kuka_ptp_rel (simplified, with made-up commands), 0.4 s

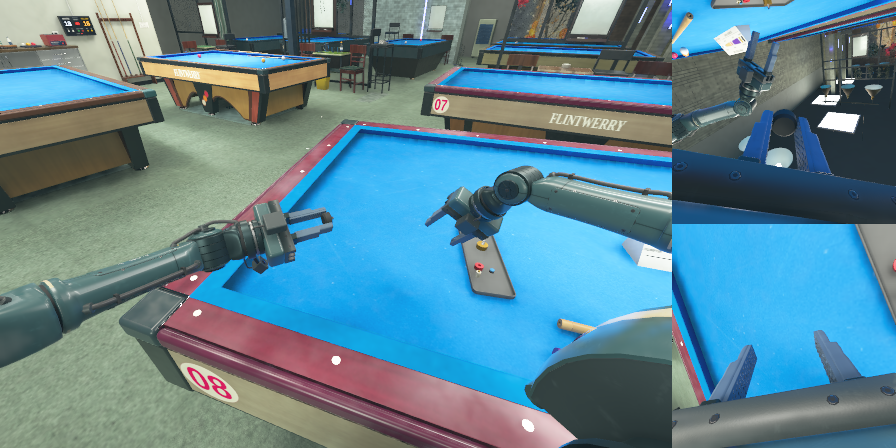R joints 42 85 -51 95 87 -48 -119, 498 -488 142, 55 11 -83, -65 -58 -50, 66. L joints 78 6 -101 60 18 37 38, 531 -195 236, 0 -100 0, 91 1 41, 26. Torso joints 371. Base. Head -24 36. Camera 109 -36 554, 74 -33 -59, -41 -91 0

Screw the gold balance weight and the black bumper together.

R: PTP_REL {A1 -2.25, A2 -0.70, A3 -2.22, A4 -3.63, A5 -17.00, A6 1.06, A7 1.94}
L: PTP_REL {A1 3.89, A2 -1.27, A3 -7.60, A4 -0.52, A5 11.53, A6 2.41, A7 39.66}
L: GRIP(0.5)
